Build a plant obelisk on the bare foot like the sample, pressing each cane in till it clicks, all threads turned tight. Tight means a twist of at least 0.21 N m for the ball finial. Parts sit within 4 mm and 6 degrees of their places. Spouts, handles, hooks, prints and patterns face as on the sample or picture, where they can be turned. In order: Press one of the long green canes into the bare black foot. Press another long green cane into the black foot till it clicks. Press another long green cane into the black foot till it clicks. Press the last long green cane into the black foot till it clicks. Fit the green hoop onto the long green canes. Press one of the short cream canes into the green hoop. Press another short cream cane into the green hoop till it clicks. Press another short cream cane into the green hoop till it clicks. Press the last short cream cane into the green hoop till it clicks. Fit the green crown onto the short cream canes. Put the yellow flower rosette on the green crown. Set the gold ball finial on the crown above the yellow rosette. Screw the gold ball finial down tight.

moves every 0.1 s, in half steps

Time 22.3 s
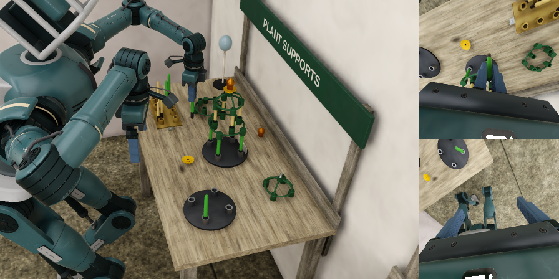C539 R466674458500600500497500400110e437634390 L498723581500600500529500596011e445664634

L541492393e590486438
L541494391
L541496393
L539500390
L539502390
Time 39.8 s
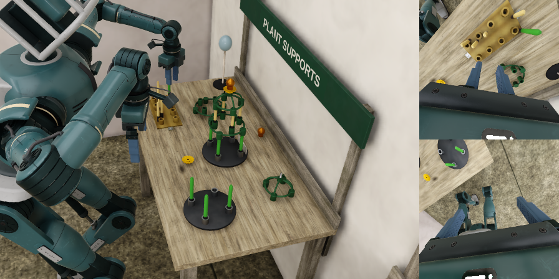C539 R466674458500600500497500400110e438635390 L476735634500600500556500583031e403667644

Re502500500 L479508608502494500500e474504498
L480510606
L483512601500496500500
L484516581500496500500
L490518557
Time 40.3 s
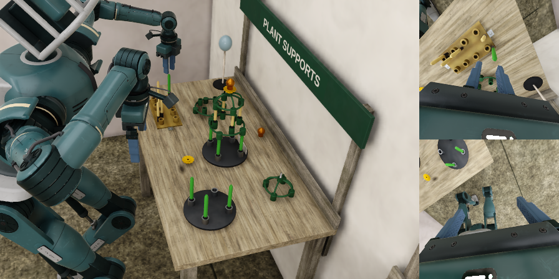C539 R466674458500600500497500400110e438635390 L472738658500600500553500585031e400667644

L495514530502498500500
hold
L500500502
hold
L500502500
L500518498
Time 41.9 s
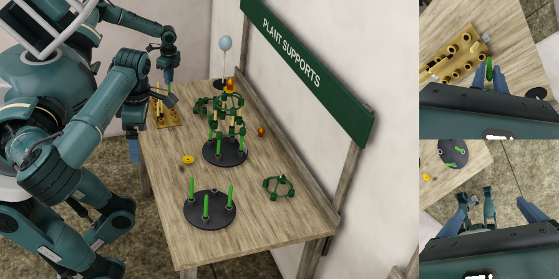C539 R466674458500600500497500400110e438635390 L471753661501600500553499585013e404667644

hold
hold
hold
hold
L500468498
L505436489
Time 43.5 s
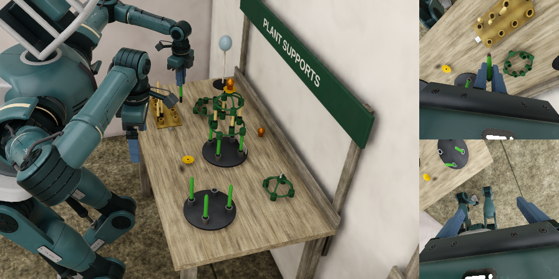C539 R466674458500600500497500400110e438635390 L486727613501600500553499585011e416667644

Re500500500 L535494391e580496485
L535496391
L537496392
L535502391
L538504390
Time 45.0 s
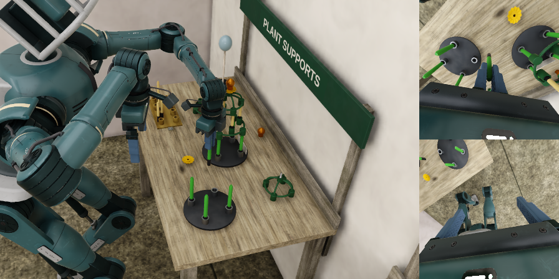C539 R466674458500600500497500400110e438635390 L513734528500600501552499585011e478670597

L532538403
L524544428
L515542456
L509528482
hold
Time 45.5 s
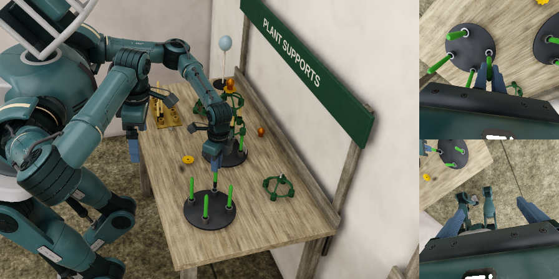C539 R466674458500600500497500400110e438635390 L518743514501600500552500585011e482677579

L500502500
hold
L500502502
L499508504
L497518503498500501500
L498528501
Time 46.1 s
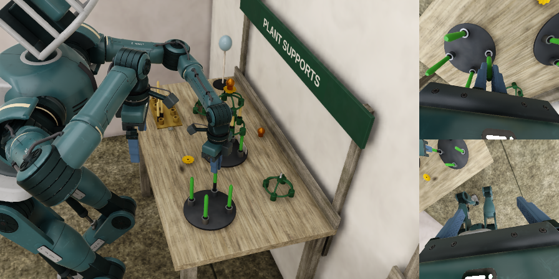C539 R466674458500600500497500400110e438635390 L517745514500600500553500585011e482678580

L500534500
L500538500
L500538500
L500536500
L500538500
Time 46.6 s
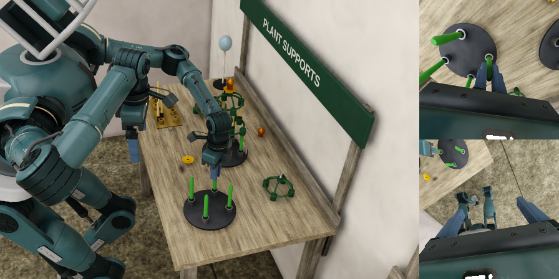C539 R466673458500600500497500400110e438635390 L517752514500600500552500585011e482682578

L498540500
hold
L498538501
L498534501
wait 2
L500518502
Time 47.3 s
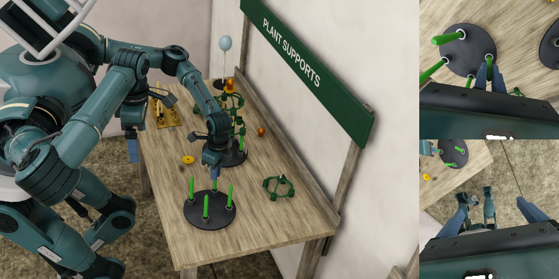C539 R465674458500600500497500400110e438635390 L517752514500600500552500585011e482682578

L500504502498500500520
L498500501
hold
hold
L502492499
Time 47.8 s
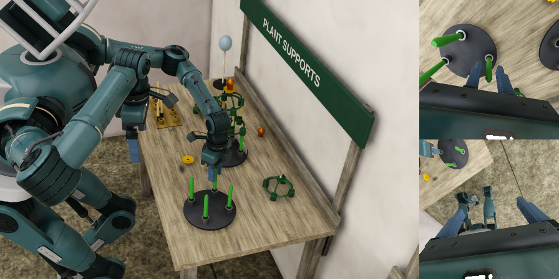C539 R466673458500600500497500400110e438635390 L517752514500600499553501585031e481682579

L502466500
L499438504
L483428520
L465434543500498500540
L450456568500494500540e477472585
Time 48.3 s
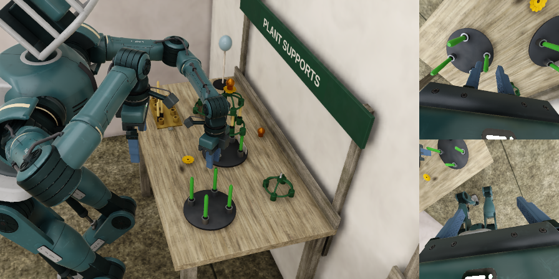C539 R466674457500600500497500400110e438635390 L514738518500600499552501585031e481676586

L444476587500488500540e466480597
L443492599501482502540e457486599
L449500605501480502540
L457504607501480502540
L465506609500480502537
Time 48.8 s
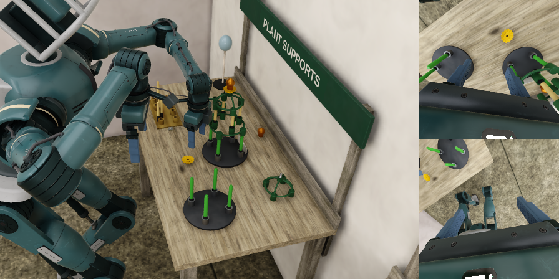C539 R466674458500600500497500400110e438635390 L501735543501600499539501592076e469673612

L472508613500480502500
L479512612502480500500
L487514612502480500500e425490564
L495516612500480500500
L503518612500480500500
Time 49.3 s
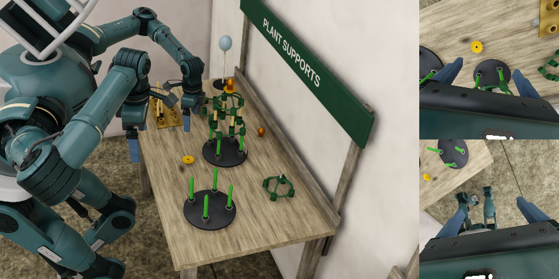C539 R466673458500600500497500400110e438634390 L497738573501600499522501598104e450671631

L507522613501480502500
L514522611501480502500
L520524610500480500500
L527526610500478498500
L531528607502478500500
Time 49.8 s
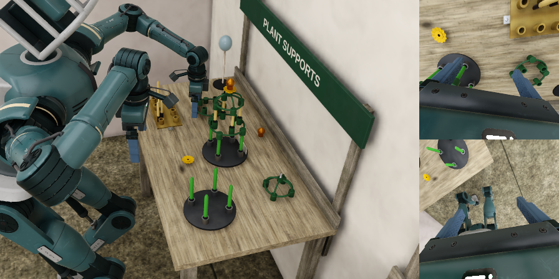C539 R466674458500600500497500400110e438635390 L501744602500600499504501600104e437672638

L539530602502480500500
L543532599500482500500e514506493
L547534600500480498500e528504488
L550536597502480499500e540512481
L556538590502480500500
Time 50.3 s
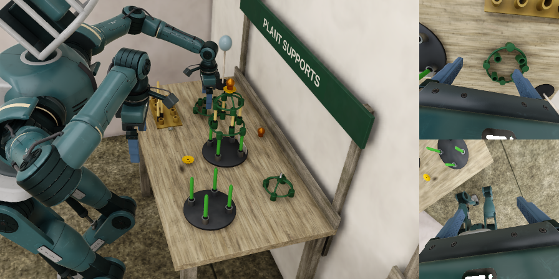C539 R466674458500600500497500400110e438635390 L513752628500600499486501599104e442674635

L556540582500482500500
L546540563500484498500
L533538541502488499500
L520524519
L509508506
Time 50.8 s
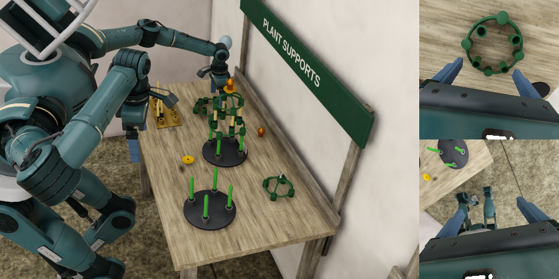C539 R466674458500600500497500400110e438635390 L523762642500600500474500596104e454682626

hold
hold
hold
L501514504
L502528509500498498489
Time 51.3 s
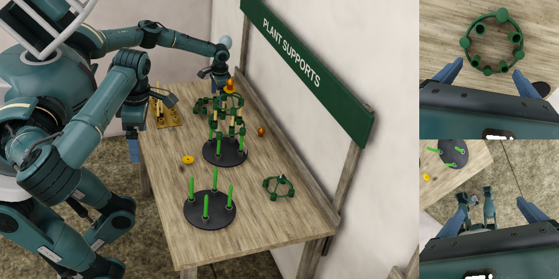C539 R466674458500600500497500400110e438635390 L523763643500600500474500596104e454682626

L502536507
L501532502
L500522498
L500508498
hold
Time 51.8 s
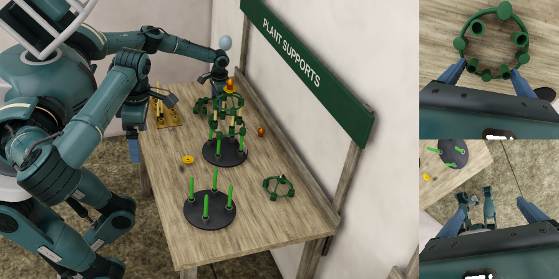C539 R466674458500600500497500400110e438635390 L523769643501600500473500596093e456686623

L500498500500500500460
L500500500500500500460
L500500500500500500460
L500500500500500500490
L500500500500500500490
L500500500500500500490
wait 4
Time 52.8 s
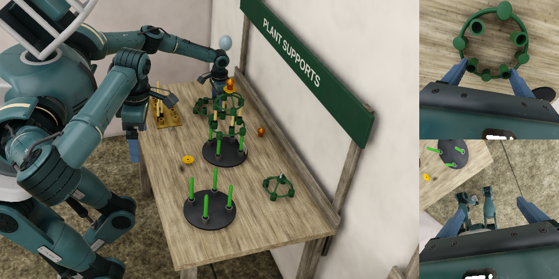C539 R466674458500600500497500400110e438635390 L523769643501600500473500596086e456686623

L498470500
L493442494
L478430474500504500500
L459436451500508500500
L448442434500510500500e433454547
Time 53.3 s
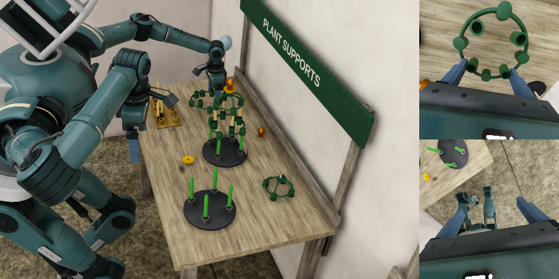C539 R466674458500600500497500400110e438635390 L518755637502600501476500597086e447678632

L445446423498510501500
L447450413498510501500
L452454410500510502500
L457456407500510502500
L460460404500510502500
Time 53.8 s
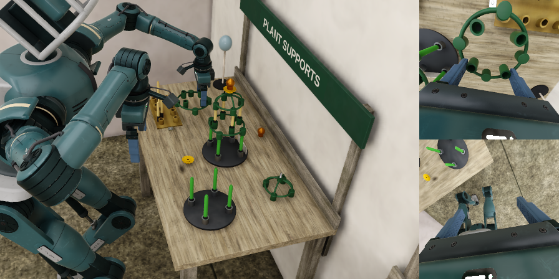C539 R466674458500600500497500400110e438635390 L505743614501600501485500599086e435671638

L467462401498510501500
L472464398500510502500
L476466395500510502500e530490489
L481468394500510500500
L487470394498510500500
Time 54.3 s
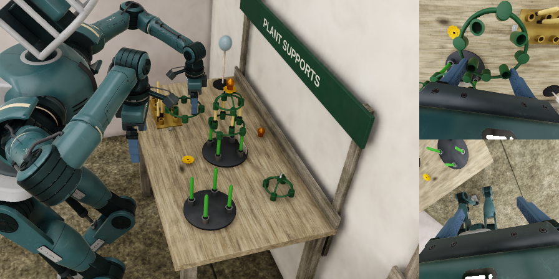C539 R466674458500600500497500400110e438635390 L498734588501600501494499600086e440669637

L491474393498510500500
L498476392500510502500
L502478391500510502500e574496452
L508480391500510500500e578492441
L512482392500510500500e575494436
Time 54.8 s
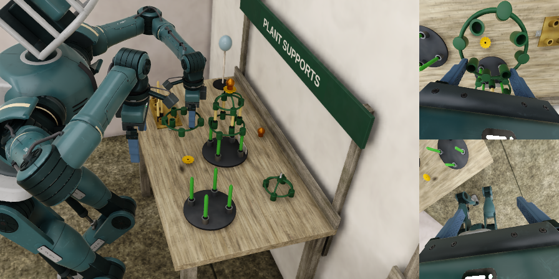C539 R466674458500600500497500400110e438635390 L498728559501600500503500600086e457669625

L518486393500510500500e576496424
L522488392500510500500e572496417
L528492394498510500500e564498415
L533492393498510500500e559496410
Re496498499 L536498396500510500500
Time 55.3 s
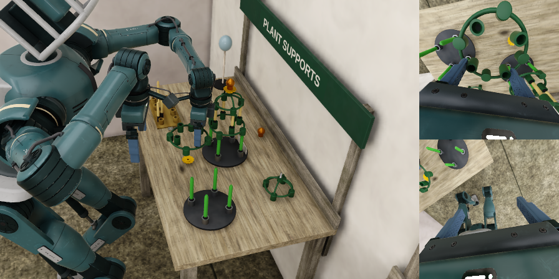C539 R466674458500600500497500400110e438635390 L504726531500600500512500599086e475668604

L540498397500510500500
L543502399498510500500
L549508401498510500500
L555512404499510498500
L555518411500510498500
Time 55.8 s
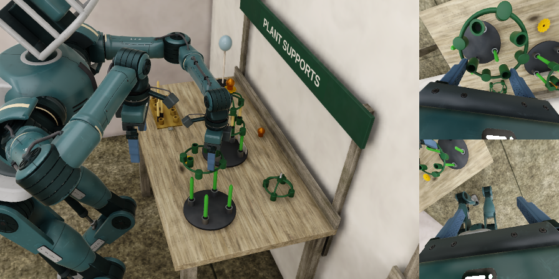C539 R466674458500600500497500400110e437634390 L516727506500600500521500598086e483669576

L546526431500508498500
L534530453500506500500
L520522476498504500500
hold
L502502500
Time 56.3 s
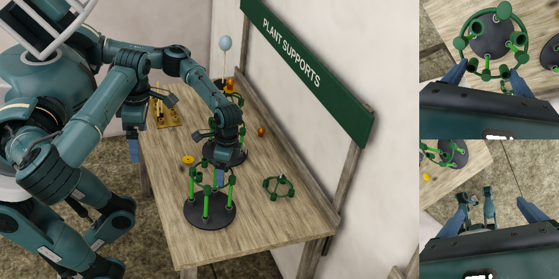C539 R466674458500600500497500400110e437634390 L522732497500600500525500597086e484672561

hold
hold
hold
L500502500
L498510501
L496520501
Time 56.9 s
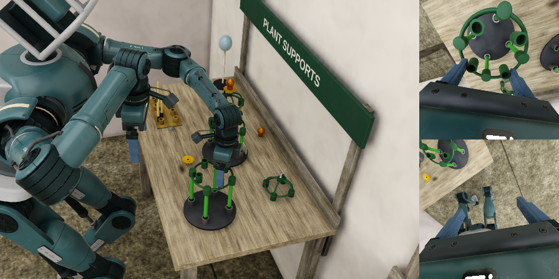C539 R466674458500600500497500400110e437634390 L522734497500600500524500597086e484673562

L498528501
L498534500
L500536500
L500538500
L500538500502500500500
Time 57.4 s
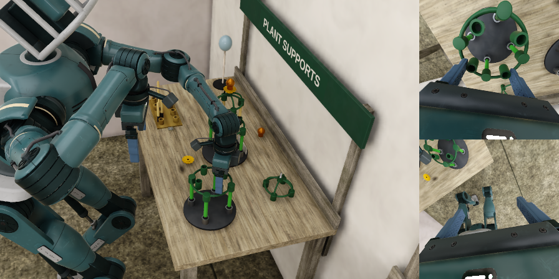C539 R466673458500600500497500400110e437634390 L521740497501600500524500597086e483677561

L498530500
L500532502
L500534502
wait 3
L498516500
L498504500502500500519
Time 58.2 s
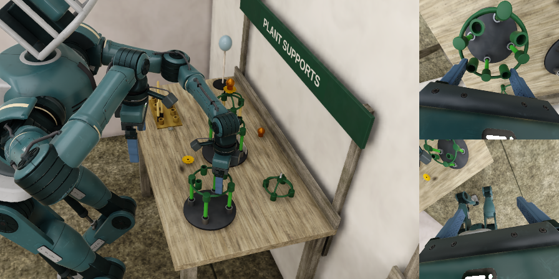C539 R466674458500600500497500400110e437634390 L521740497501600500524500597087e483677561

L500500500
L500494500
hold
L500494502
L496472509500496500500
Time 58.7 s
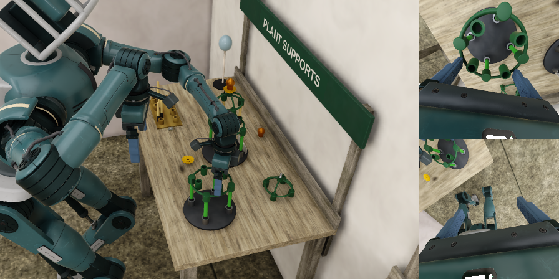C539 R466674458500600500497500400110e437634390 L521739497501600500524499597105e483677561

L491450520500492500460
L475452551500484500460
L459472583500474500460e496480600
L450486601500470500460
L448492603500468500460
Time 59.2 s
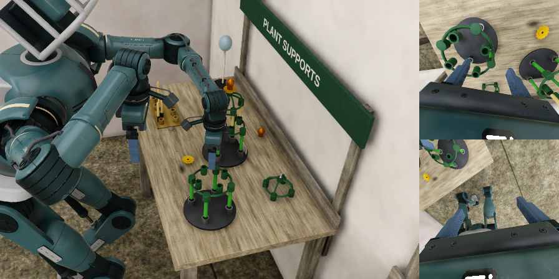C539 R466674458500600500497500400110e437634390 L513730514501600500505500600071e483672580

L448496603500468502460
L447500604500468502462
L447500604500470502500
L447502604502470500500e445492598
L448504603501468502500
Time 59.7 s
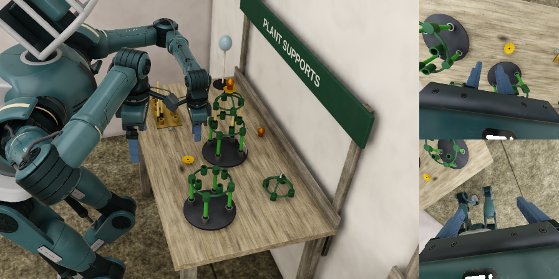C539 R466674458500600500497500400110e437634390 L500730541501600500478500597028e472672608

L448504603500468502500
L448504603500470502500
L448506603502470500500
L448508601502468500500
L450508603500468500500
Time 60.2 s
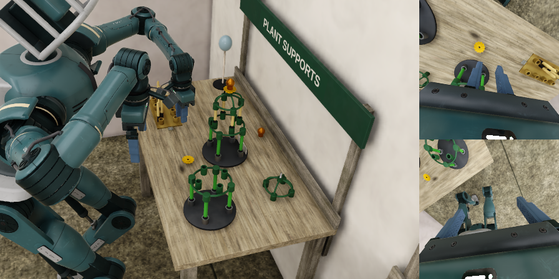C539 R466674458500600500497500400110e437634390 L487732568501600500451500587028e450671630

L450508603500470502500
L448510601500470502500
L448514601502470500500
L448516601502470500500
L448518601500470500500
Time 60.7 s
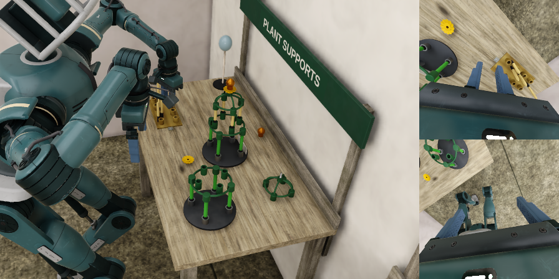C539 R466674458500600500497500400110e437634390 L474735594501600500430500571028e421669643

L451522599500468500500
L453530598500468500500
L455538590500470502500e422488497
L465544566500476502500e449496498
L480542540502482500500
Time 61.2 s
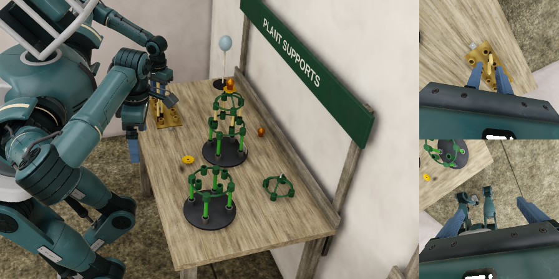C539 R466673458500600500497500400110e437634390 L463744616500600499414500551028e398665644

L493528519
L496512507
L500500500500500500500
hold
L502502499
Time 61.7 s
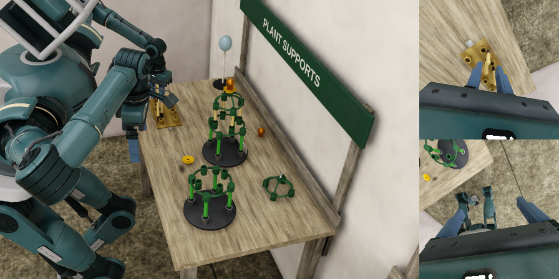C539 R466674458500600500497500400110e437634390 L463746618500600500413500549028e397665644

L503518497
L501534494498500500500
L501546496
L500550498498500500489
L500544500
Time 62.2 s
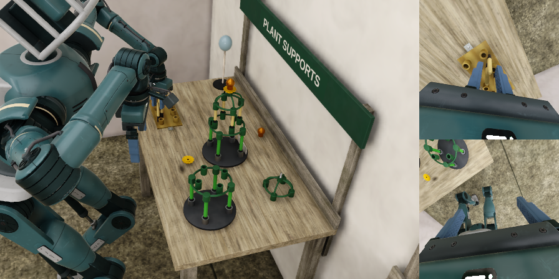C539 R466674458500600500497500400110e437634390 L463756617500600499413501549022e402666644

L500536500
L500520500
hold
hold
L500498500500500498483
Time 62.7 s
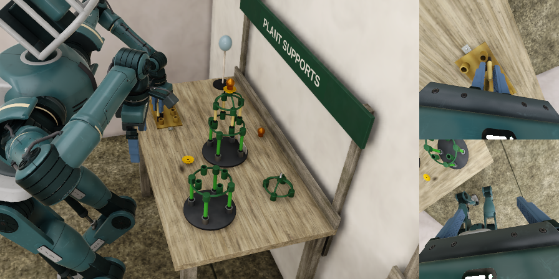C539 R466674458500600500497500400110e437634390 L463760617500600499413501549016e404667644

hold
L500500500
hold
hold
hold
L501468496
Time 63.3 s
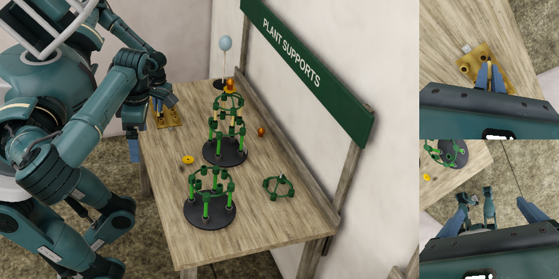C539 R466674458500600500497500400110e437634390 L463759617501600499413501549009e404667644

L504436491
L515414471
L525412449
L532422430
L539434417
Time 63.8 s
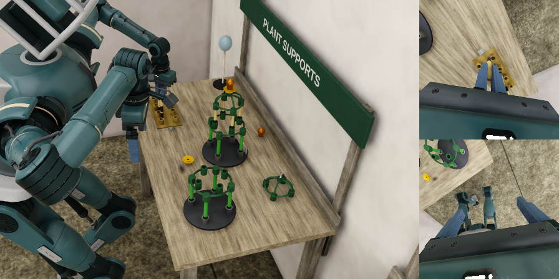C539 R466674458500600500497500400110e437634390 L468739605501600499413502549009e404666644

L543446408
L544456406
L545462402e613506483
L545466400500500500500
L547470400
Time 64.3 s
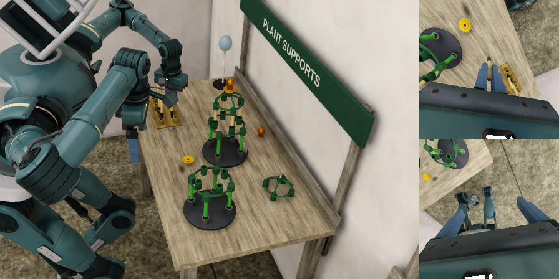C539 R466674458500600500497500400110e437634390 L480728580501600500413501549009e430668640

L545474400
L550476399500500500500
L548478398
L548480398e599490425
L548482398
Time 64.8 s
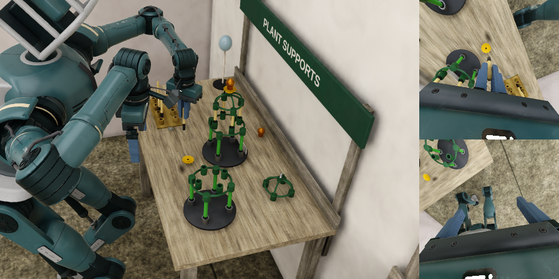C539 R466674458500600500497500400110e437634390 L492722553500600500413500549009e458668624

L548484398
L546484396
L548486397
L548488397
L548490397
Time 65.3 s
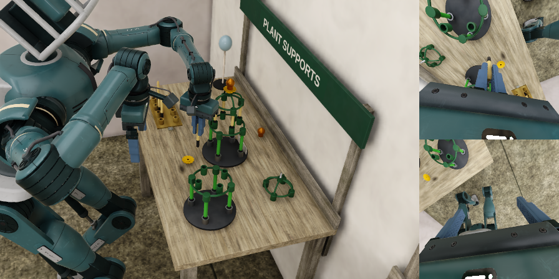C539 R466674458500600500497500400110e437634390 L503718526500600500413500549009e477667600

L548490397e541490393
L548492397e533490393
L548494397e523492388
L548500398500500498500e514496384
L547504402e505498386
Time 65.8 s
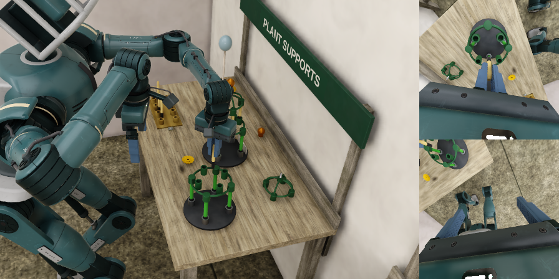C539 R466674458500600500497500400110e437634390 L515717499500600500413500549009e484665571

L540508421
L529510441
L517514471
hold
hold
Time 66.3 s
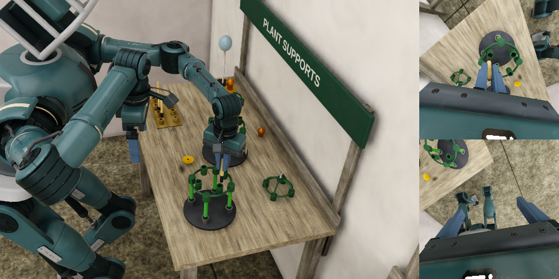C539 R466674458500600500497500400110e437634390 L520719489500600500413500549009e483666554

hold
hold
hold
L498508500502500499500
L494518499505500497500
L493528496507500498500
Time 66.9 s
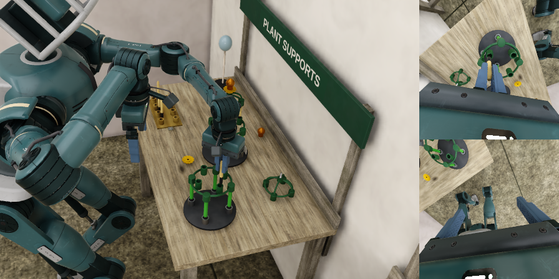C539 R466674458500600500497500400110e437634390 L519721489502600502413501549009e483666554

L496534499
L500538500
L501538502
L501536502
L501536502
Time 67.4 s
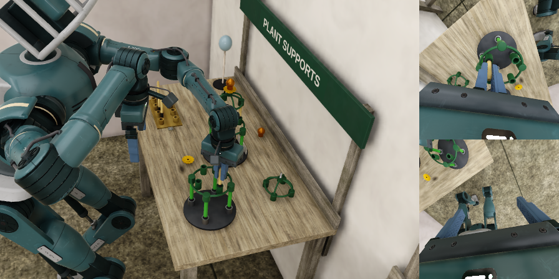C539 R466673458500600500497500400110e437634390 L519727488501600502413500549009e483670553

L501538502503500497500
hold
hold
L501536502
L501534502
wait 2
L500518502
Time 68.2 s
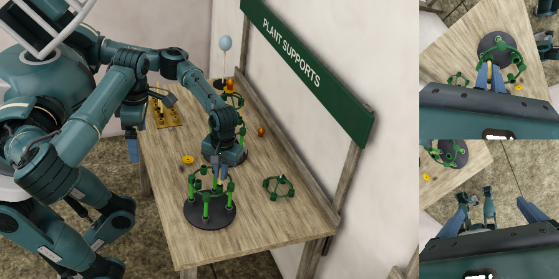C539 R465673458500600500497500400110e437634390 L519727488501600502413500549009e483671553

L500504502503500497520
L500500502
hold
hold
L502494499
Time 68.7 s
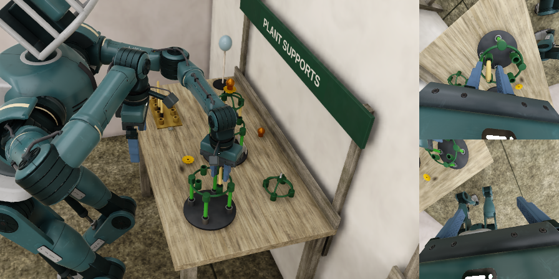C539 R466673458500600500497500400110e437634390 L519727488503600503413501549029e483670554

L502470499
L499444504
L489436526500498500500
L479448552500496502500
L468474579500496502500e503482596
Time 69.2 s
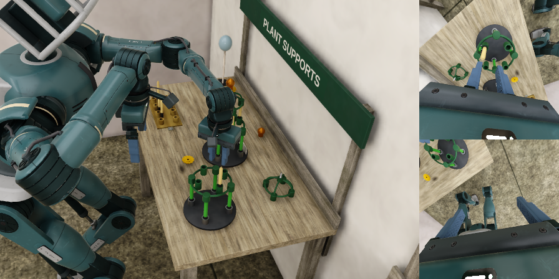C539 R466674458500600500497500400110e437634390 L516715495503600503412501547029e484665560

L462498594500496502500
L459512601500494502500
L457516601500494502500
L457518601500494502500
L459520599
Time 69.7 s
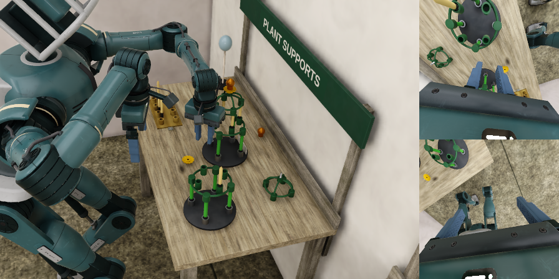C539 R466674458500600500497500400110e437634390 L506718521502600502410501543029e481666588

L459522601500494502500
L459522601500494502500e451508599
L459522599500494502500e446504592
L459522599500494502500
L459524599500494502500
